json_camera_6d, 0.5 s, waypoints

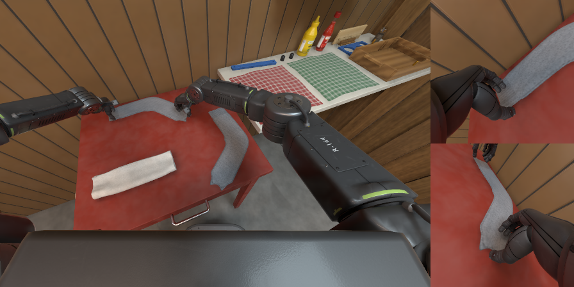R -141 -140 697, -6 50 86, -80 -54 27, 40, tips 12 13 104, 18 66 105, 3 66 105, -10 66 102, -23 68 92. L -459 -133 692, -3 48 87, 42 80 -43, 40, tips 12 -13 105, 18 -65 105, 3 -65 105, -10 -66 102, -23 -67 92. Base. Head 0 57. Camera 1347, 0 -54 -84
{"right": {"position": [-0.141, -0.140, 0.697], "rotation": [-0.603, 0.671, -0.430, -0.796, -0.544, 0.266], "gripper": 0.040, "thumb": [0.012, 0.013, 0.104], "index": [0.018, 0.066, 0.105], "middle": [0.003, 0.066, 0.105], "ring": [-0.010, 0.066, 0.102], "little": [-0.023, 0.068, 0.092]}, "left": {"position": [-0.459, -0.133, 0.692], "rotation": [0.908, -0.352, 0.226, 0.417, 0.802, -0.428], "gripper": 0.040, "thumb": [0.012, -0.013, 0.105], "index": [0.018, -0.065, 0.105], "middle": [0.003, -0.065, 0.105], "ring": [-0.010, -0.066, 0.102], "little": [-0.023, -0.067, 0.092]}, "base": [0.000, 0.000, 0.000], "head": [0.002, 0.999]}

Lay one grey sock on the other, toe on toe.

{"right": {"position": [-0.145, -0.130, 0.720], "rotation": [-0.604, 0.672, -0.428, -0.795, -0.545, 0.266], "gripper": 0.034, "thumb": [0.012, 0.017, 0.104], "index": [0.018, 0.064, 0.105], "middle": [0.004, 0.064, 0.105], "ring": [-0.010, 0.059, 0.102], "little": [-0.023, 0.061, 0.092]}, "left": {"position": [-0.460, -0.125, 0.715], "rotation": [0.909, -0.351, 0.225, 0.416, 0.803, -0.428], "gripper": 0.033, "thumb": [0.013, -0.018, 0.105], "index": [0.018, -0.062, 0.105], "middle": [0.003, -0.063, 0.105], "ring": [-0.010, -0.058, 0.102], "little": [-0.023, -0.060, 0.092]}, "base": [0.000, 0.000, 0.000], "head": [0.003, 1.000]}
